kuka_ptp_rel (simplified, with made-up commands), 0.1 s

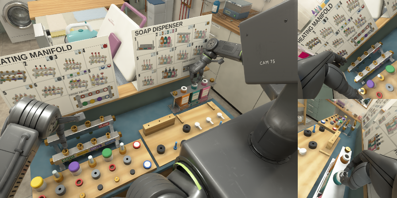R joints 86 39 -112 38 146 -80 -89, 585 -319 156, -16 3 -99, 17 98 0, 4, tips 13 28 104, 13 51 104, 5 38 54, -9 35 48, -18 35 44. L joints 137 96 -116 134 77 -79 39, 401 347 332, 0 0 -100, -100 0 0, 81, tips 13 10 103, 18 -89 104, 3 -90 105, -11 -90 102, -24 -88 86. Torso joints 831. Base. Camera -13 275 794, 64 -33 -69, -46 -89 1

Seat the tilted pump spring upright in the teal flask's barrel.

R: PTP_REL {A1 0.01, A2 0.03, A3 0.01, A4 0.05, A5 -0.02, A6 0.02, A7 0.01}
R: GRIP(0.0)
